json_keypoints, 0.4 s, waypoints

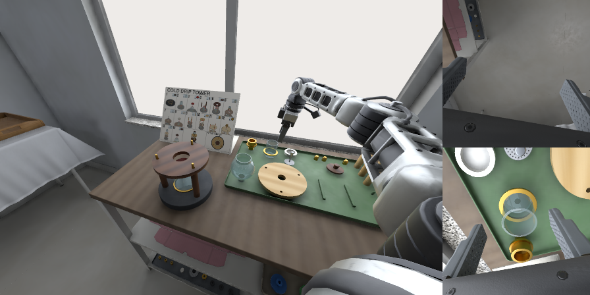R 486 -576 127, 11 8 -99, -58 81 0, 74. L 307 274 471, 0 -1 -100, -34 94 -1, 110. Base. Head -31 35. Camera 116 -45 465, 71 -42 -57, -51 -86 0
{"right": {"points": [472.7, -585.6, 245.8, 513.7, -613.6, 127.0, 459.0, -537.6, 127.1]}, "left": {"points": [307.1, 275.0, 590.9, 285.4, 335.3, 470.4, 329.5, 213.1, 471.3]}, "base": [0.0, 0.0, 0.000], "head": [-0.536, 0.603]}

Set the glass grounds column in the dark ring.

{"right": {"points": [495.2, -569.7, 193.0, 536.1, -597.8, 74.1, 481.4, -521.8, 74.2]}}
